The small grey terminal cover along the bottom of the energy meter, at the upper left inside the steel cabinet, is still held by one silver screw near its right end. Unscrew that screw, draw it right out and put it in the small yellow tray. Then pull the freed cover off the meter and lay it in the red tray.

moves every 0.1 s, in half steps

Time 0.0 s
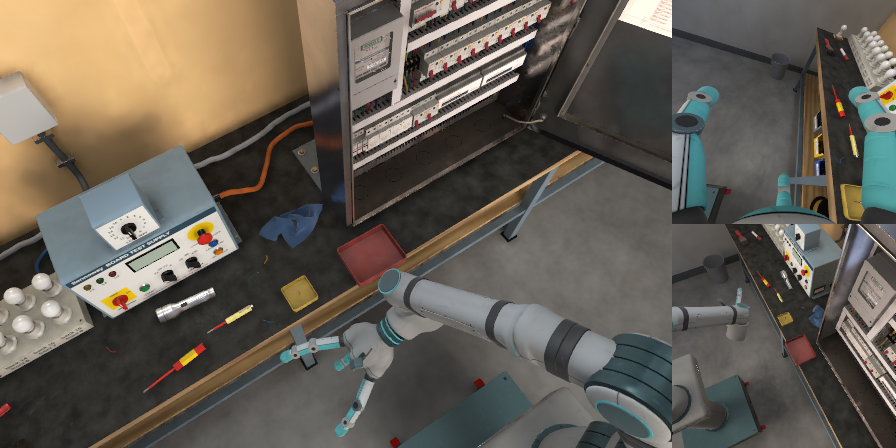C562 R481773299427554459463519591185t500394679i591553679m409553679e585659277

hold
Rt500509504i496498502m504498502
Rt500545512i479490509m520488509
Rt500584508i454478512m544474512
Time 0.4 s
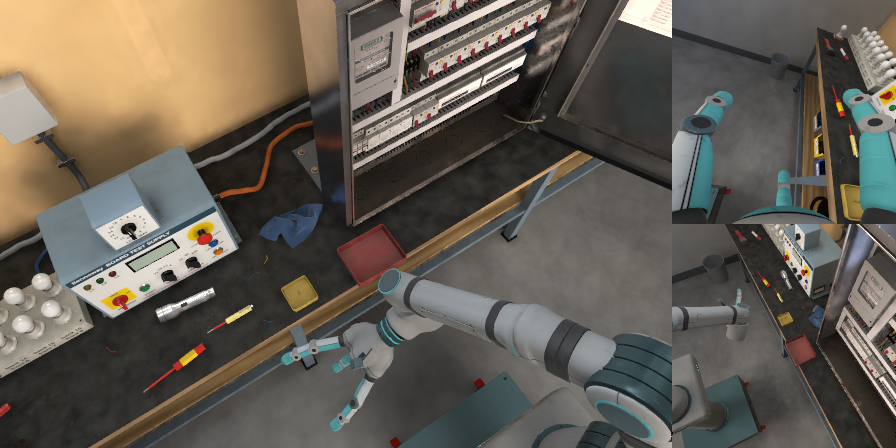C562 R481773299427554459463519591155t500424689i580547685m420546685e585659277

Rt500609486i442472509m555467509
Rt500591470i449475502m549471502
Rt500551475i469484498
Ri490495499m509494499
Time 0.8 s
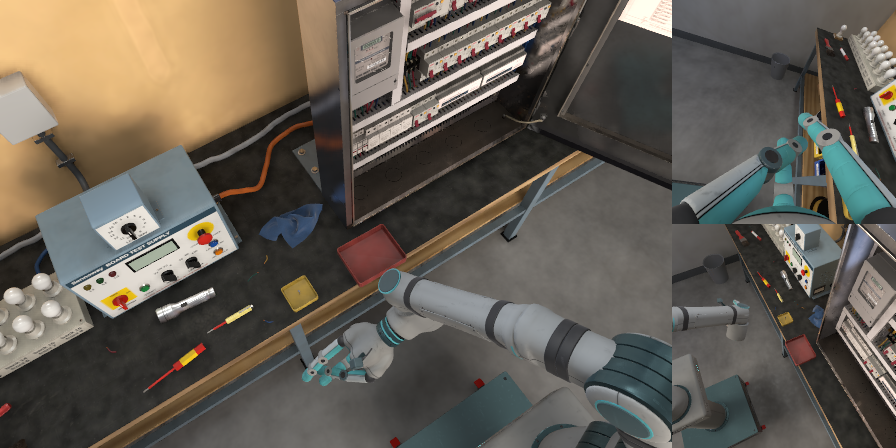C562 R481773299427554459463519591040t500529665i523520690m474514690e585659277

Rt500505496i499499499m501499499
Rt500497502i497496490m504498490
Rt500478513i495493469m509496469
Rt500472515i501495450m501500450
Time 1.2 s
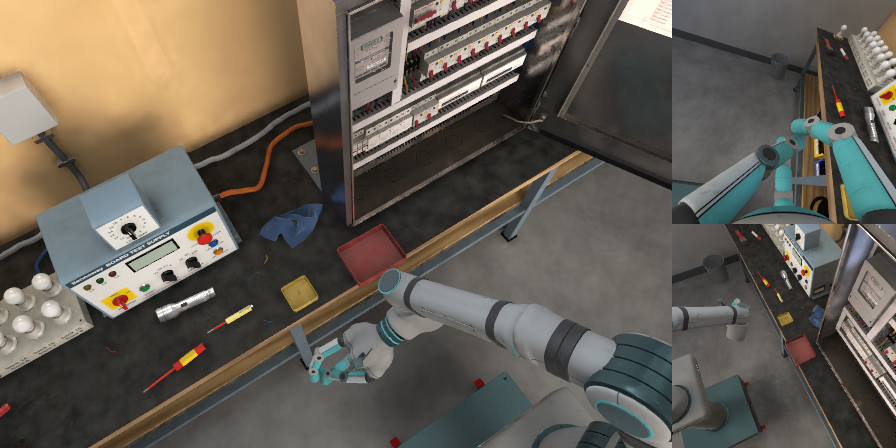C562 R481773299427554459463519591018t500519670i516511669m484508669e585659277

Rt500480510i507500458m494504458
Rt500490505i507504473m493506473
Rt500494502i506503494m496503490
Ri503502496m497502496
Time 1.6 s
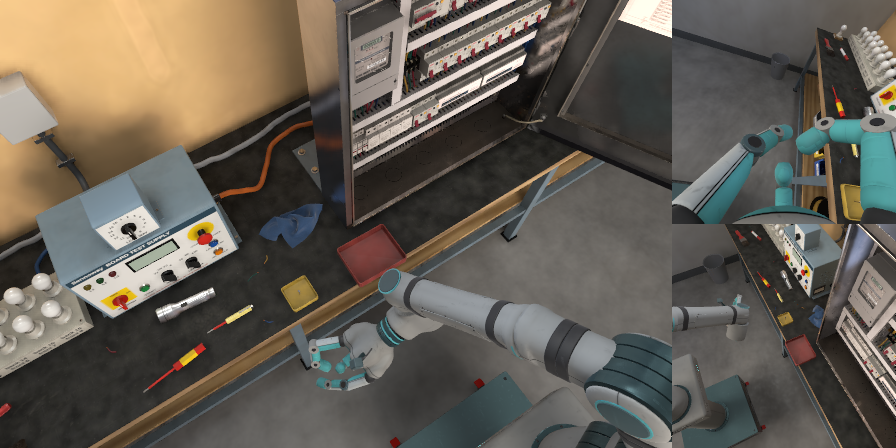C562 R481773299427554459463519591018t500502678i524514635m477513633e585659277

hold
R503498506500502498500
R506492513501506496500
R515482534505516491500
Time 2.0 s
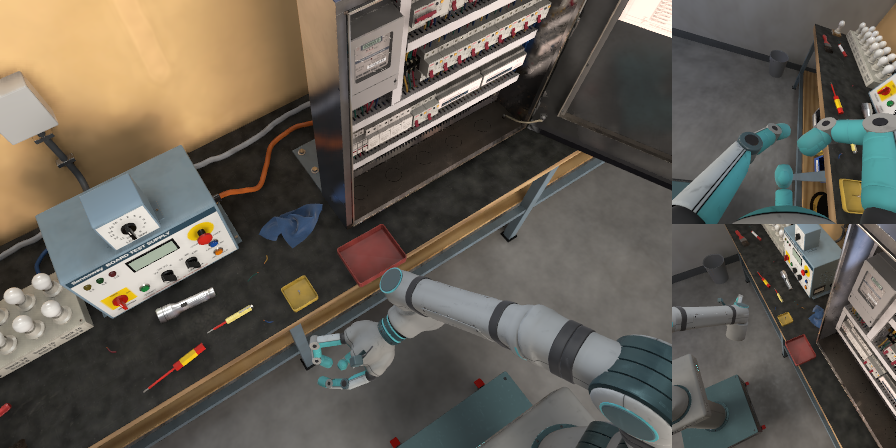C562 R482772301427556462467519592019t500500679i525514632m475514632e586658276

R528470559508528485500
R536460578510540481500
R540454590510548481500
R543452597510552485500
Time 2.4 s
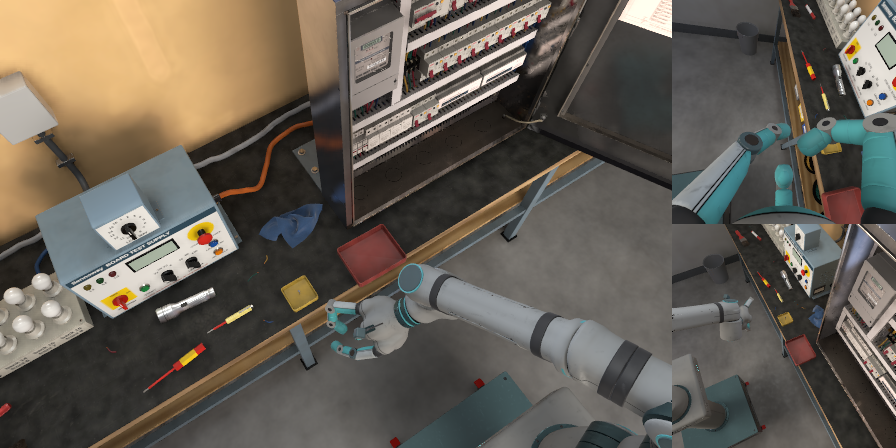C562 R490764320427567489499515599019t500500679i525514632m475514632e597653266

R543452599511554491500
R543452599510556497500
R543452599508556501500
R543452599507556505500
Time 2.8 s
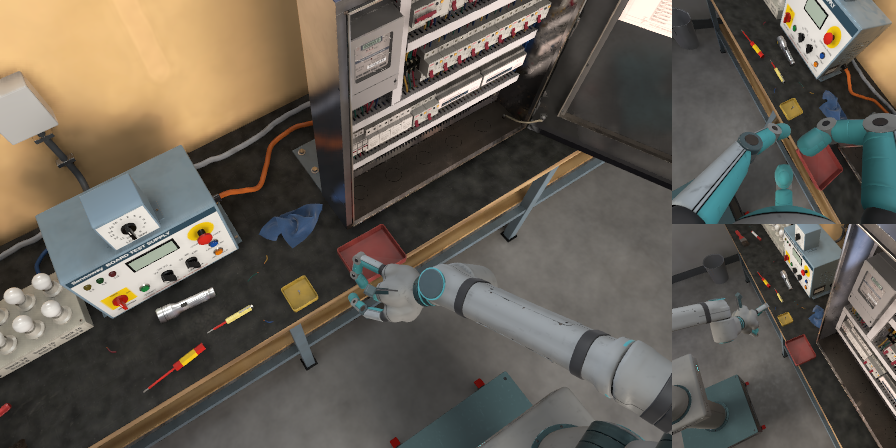C562 R500753343430568522539510591019t500500679i525514632m475514632e607651258

R543454599508556511500
R543454599508554517500
R543454599507550521500
R543456597505548524500
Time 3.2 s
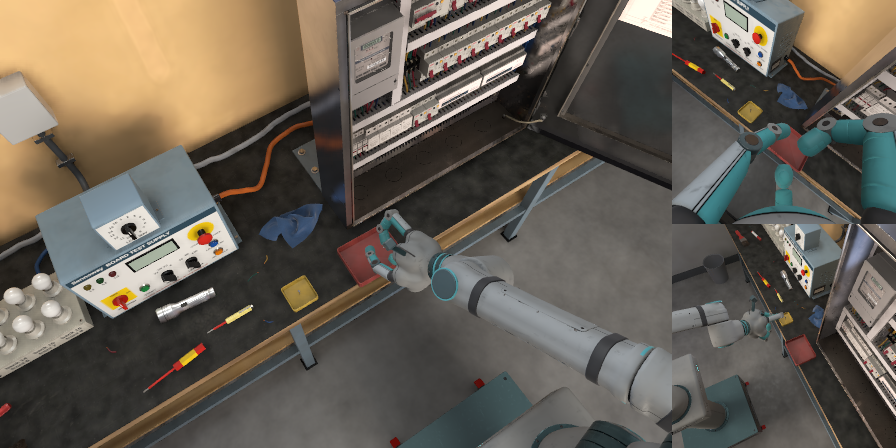C562 R510742365436557551569515570019t500500679i525514632m475514632e610651254

R543458597505544526500
R537464584507536525500
R530476563505526520500e496526503
R522484546504518516500e498530500
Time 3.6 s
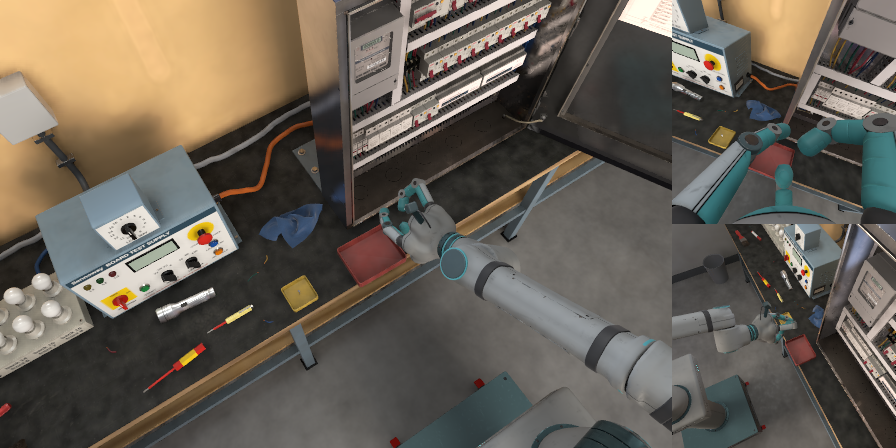C562 R518735382442546567581526553019t500500679i525514632m475514632e610654255

R517486540504514516500e496526503
R517484538502514516500e496524503
R519474550503516520500e496532503
R521472552503514520500e496538503
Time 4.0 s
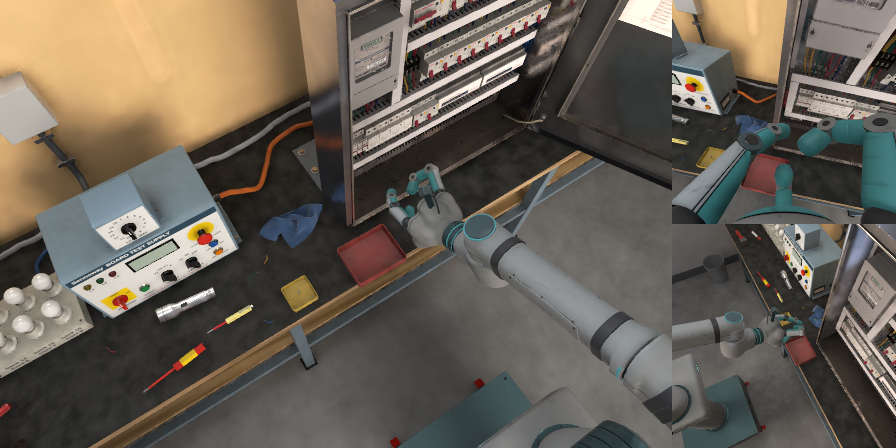C562 R522731392444537574583535544019t500500679i525514632m475514632e609660256

R523476551503512520500e497540504
R523474551503514522500e495540507
R526472563504514528500e494542515
R532464576505514536500e491550523
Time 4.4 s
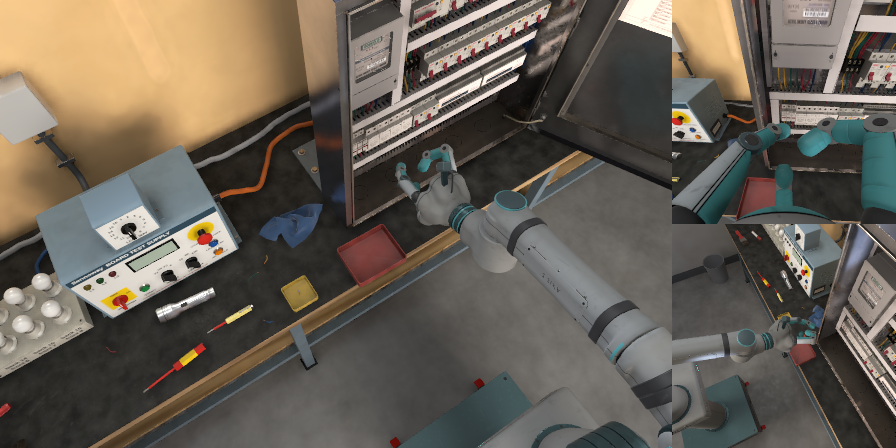C562 R528724405447525581579550536019t500500679i525514632m475514632e608668258

R540458590503514542500
R541456596504510546500
R537460594506508544500
R526468587505504536500
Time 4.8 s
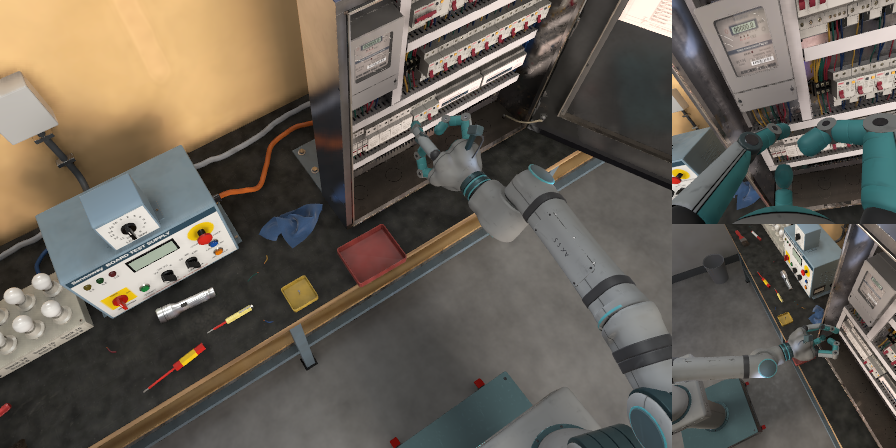C562 R536715426448506585562571533019t500500679i525514632m475514632e605678269

R510476575503500526500
R492488562502500516500
R481496543
R483500524
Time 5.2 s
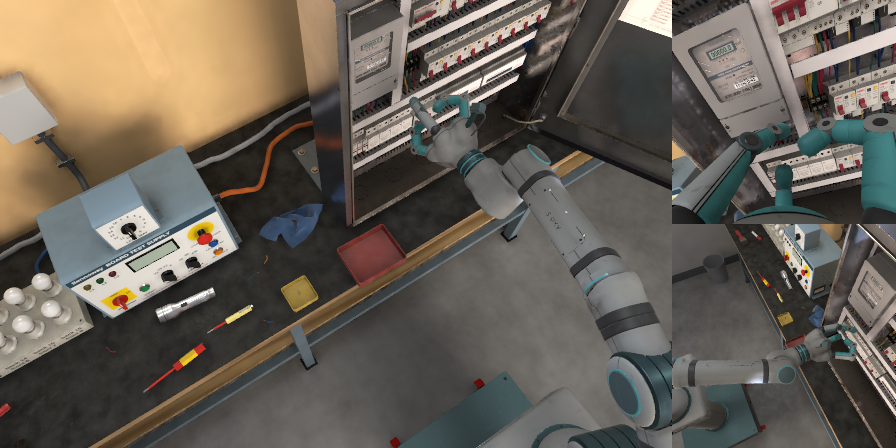C562 R535712438448500585555577533019t500500679i525514632m475514632e603682281

R491500511
hold
R498500500
hold
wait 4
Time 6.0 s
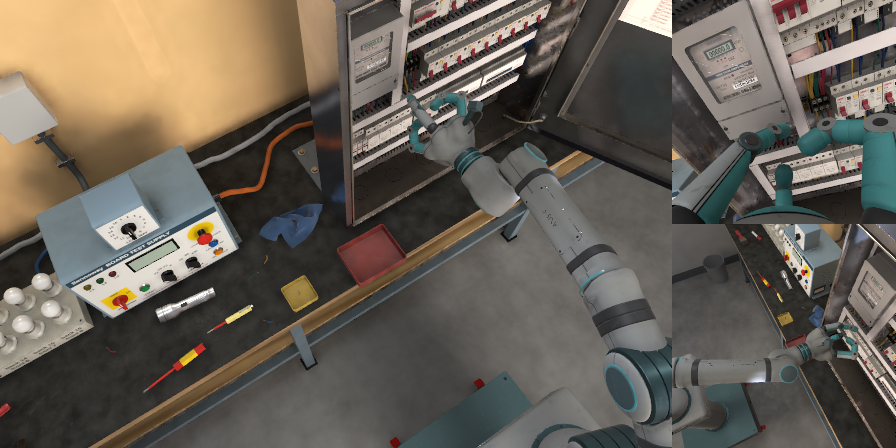C562 R534712439448500585555577534019t500500679i525514632m475514632e603682283

R499498504488498518500
R495498509477498537500
R492498513463500557500
R488496516455500570500
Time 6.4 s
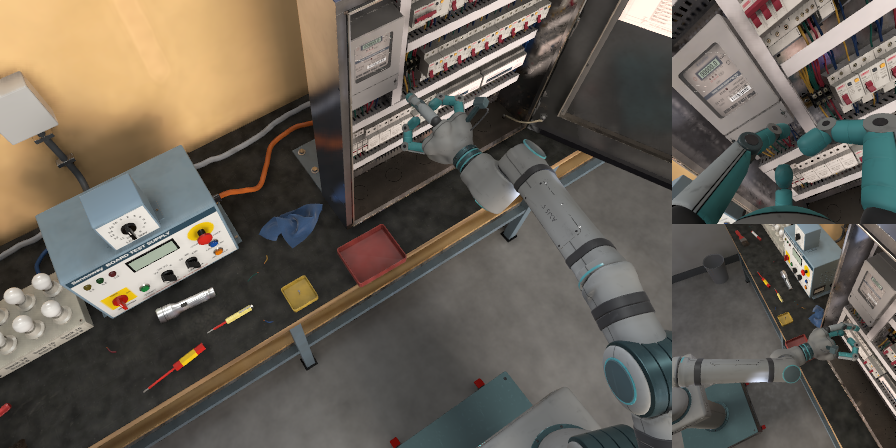C562 R533712441447500585532593519019t500500679i525514632m475514632e602680285

R490494513460500564500
R493496509472500546500
R497498504485500524500
hold
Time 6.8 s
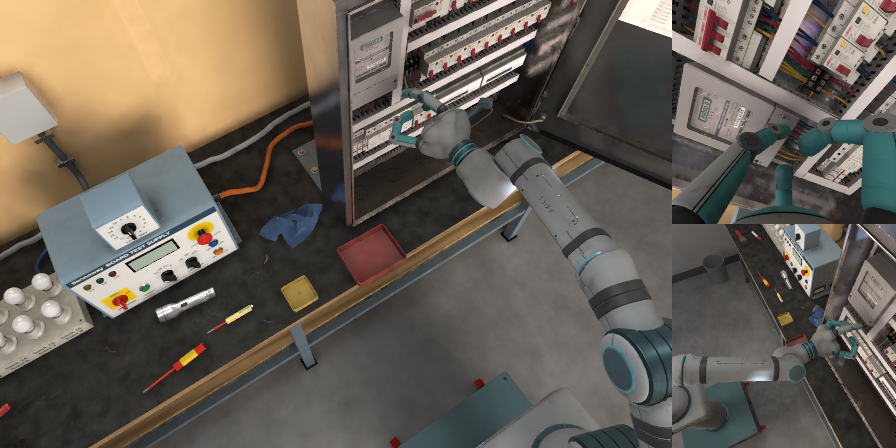C562 R531711443447500585496600498019t500500679i525514632m475514632e601678288

hold
hold
hold
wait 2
R495498509498500502500
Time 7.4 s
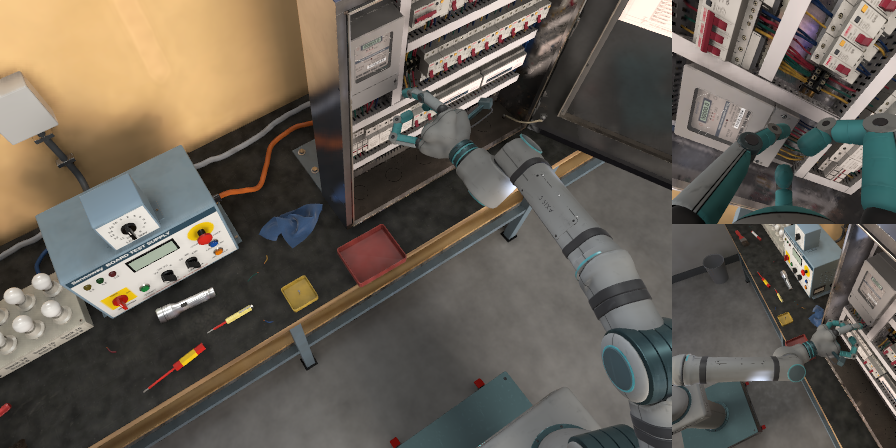C562 R531711443447500585496600497019t500500679i525514632m475514632e601678288

R488498518497500506500
R487500522
R486498520
R488500518
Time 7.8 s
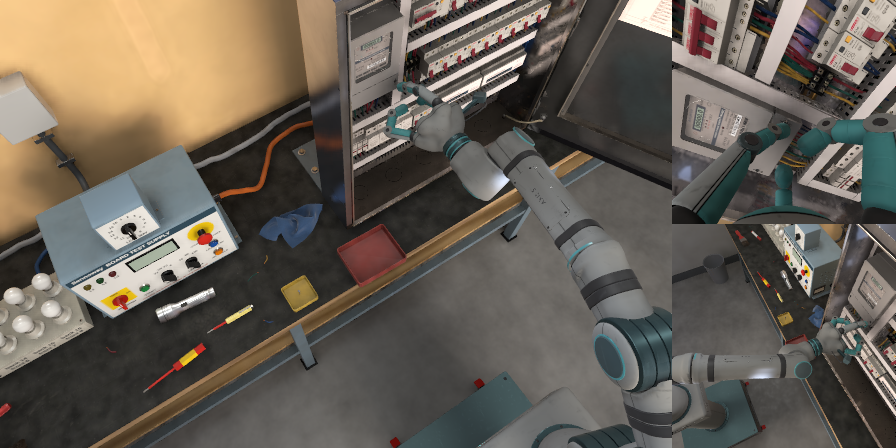C562 R528711448447500585493600496019t500500679i525514632m475514632e600679293

R490500513
R491498511
R493498511
R493502511
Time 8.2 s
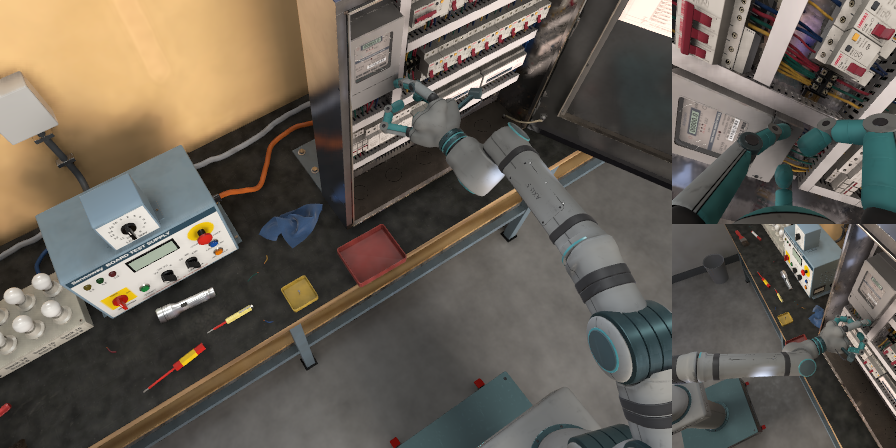C562 R527711450447499585493600497020t500501678i525514632m475514632e599680295

R493506509501500496500
R495508509516500470500t500498502
R495510509535500443500t500497503
R497508506543500432500t500496503
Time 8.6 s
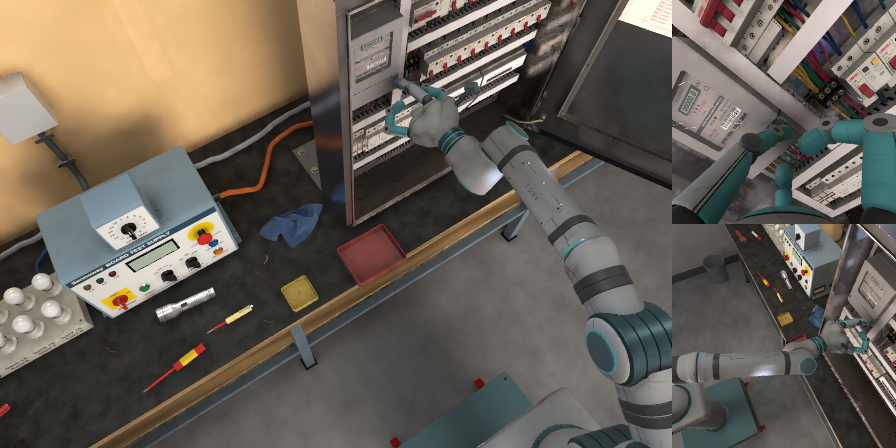C562 R526711451447499585521597514021t500503677i525515632m475514632e599681295

R497508508543500430500t500495503
R497506510543502430500t500495503
R499506510545502430500t500494503
R499504510545500428500t500493504
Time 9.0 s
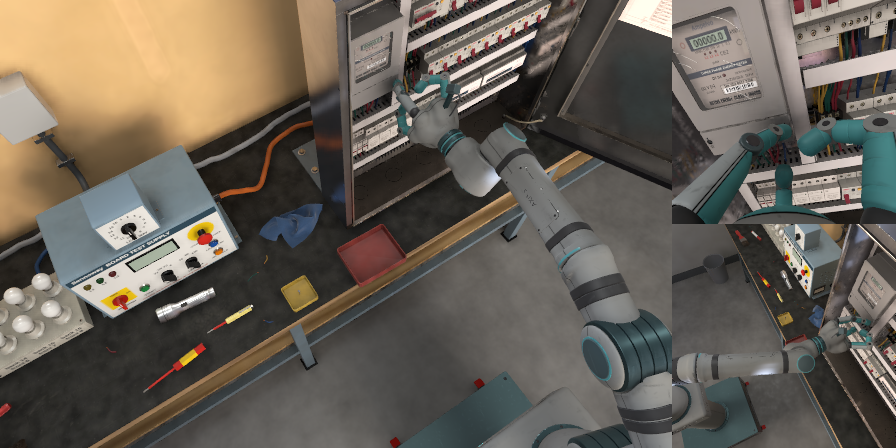C562 R526711450447499585566563541020t500502678i525515632m475514632e599686294

R499502510541500432500
R497502510525502458500
Rt500494504
R497500510502500498500t500493504
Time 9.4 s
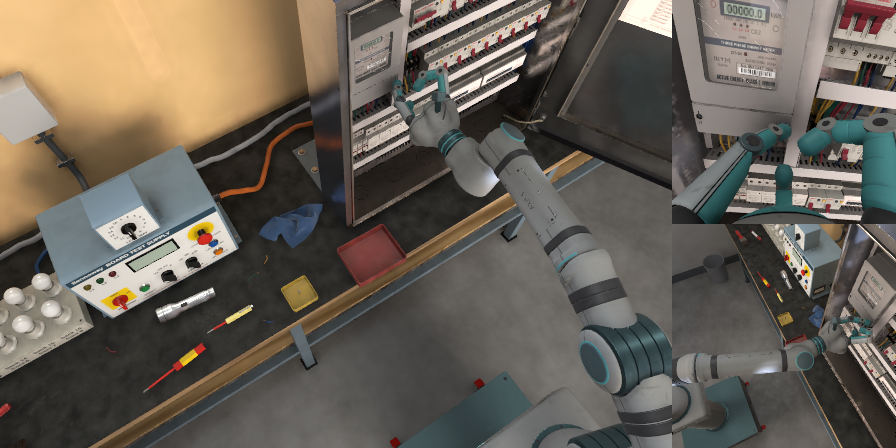C562 R526712450447500585579538549020t500502678i525515632m475514632e598689293

hold
hold
R502500502
R507500493497500504500t500492504
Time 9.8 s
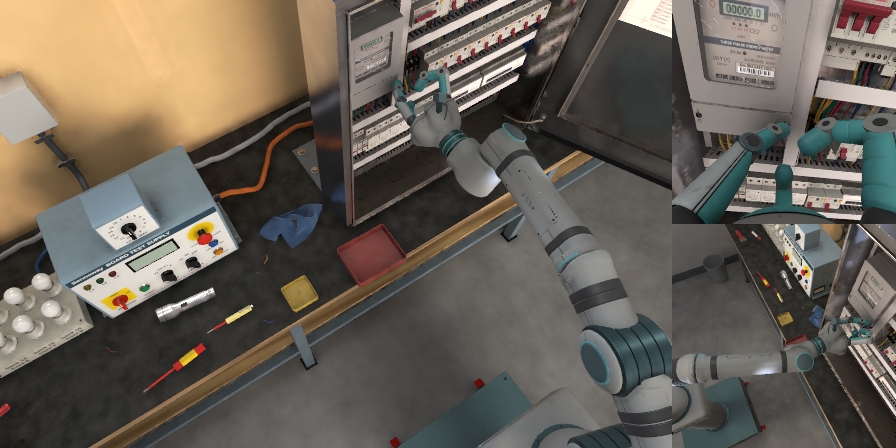C562 R527712450447500585578539549020t500499680i525515632m475514632e599689293

R505498491477500537500
R503500496455500570500t500499500
R500500500445500586500t500505497
R500498500443500588500t500506497
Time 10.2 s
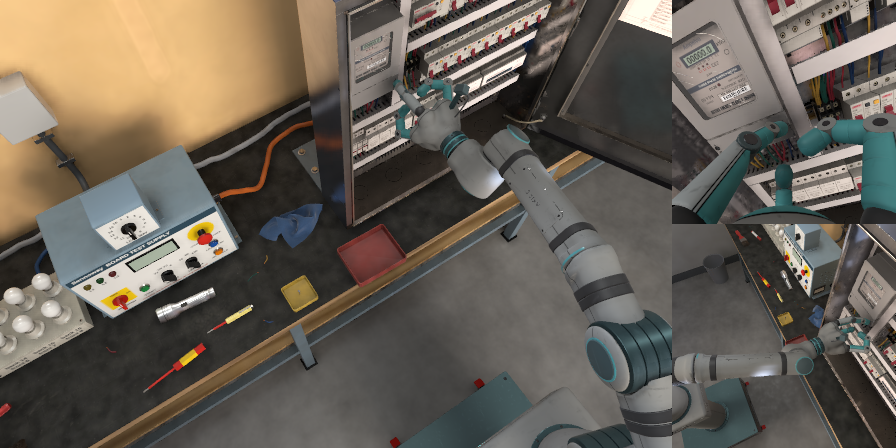C562 R527712449447500585544586527021t500497680i525515632m475514632e599684293

R500498500443500588500
R500498500443500588500
R500500500443500588500e501486506
R500500502445500590500
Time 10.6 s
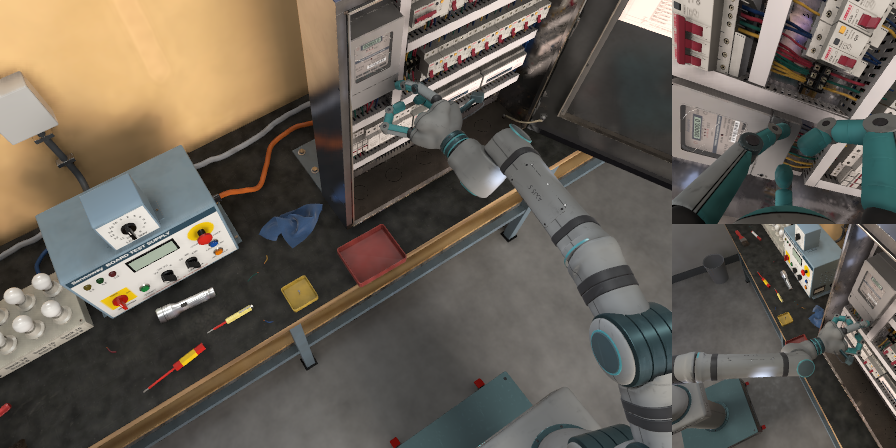C562 R528711449447500585477596486019t500500679i525515632m475514632e599679294

R500500502445500590500
R502500500443500588500
R502498500445500586500
R500500502445500586500
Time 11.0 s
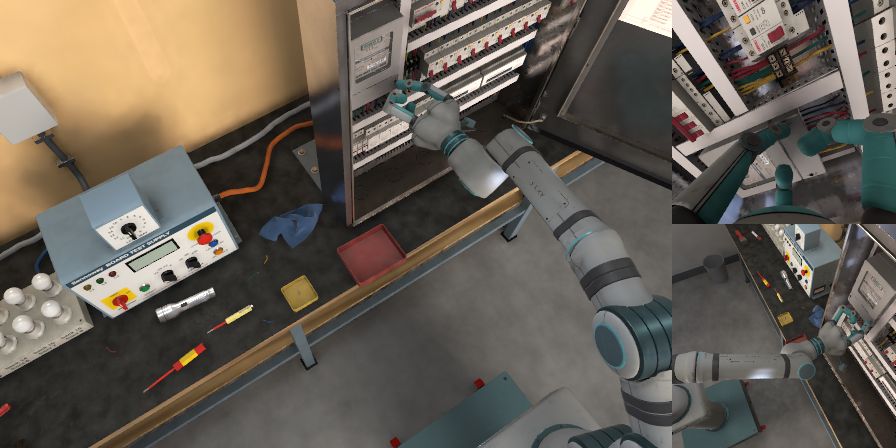C562 R528712449447500585425547454019t500500679i525515632m475514632e599675296

R500502500446500584500
R500500500446500584500
R500500500447500586500
R500502502446500584500
